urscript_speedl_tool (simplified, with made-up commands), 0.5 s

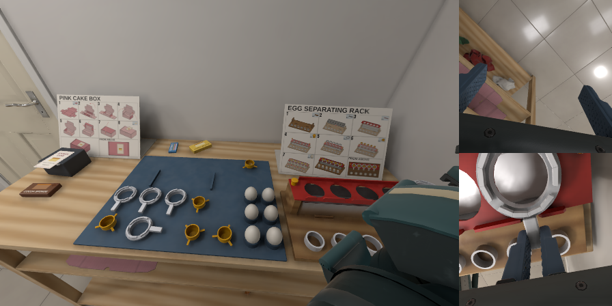R 601 383 291, 0 100 0, 100 0 -8, 13. L -553 303 -84, 0 100 0, -86 0 -51, 110. Base. Head -31 35. Camera 510, 0 58 81, 100 0 0

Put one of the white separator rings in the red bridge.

right: speedl(in_tool([-0.003, 0.000, 0.041, 0.00, 0.02, -0.02]), a=5)
right: rq_move(254)
left: speedl(in_tool([0.000, 0.000, 0.000, 0.00, 0.00, 0.00]), a=5)
left: rq_move(0)
set_base([0.000, 0.000, 0.000])
set_head([0.00, 0.00])
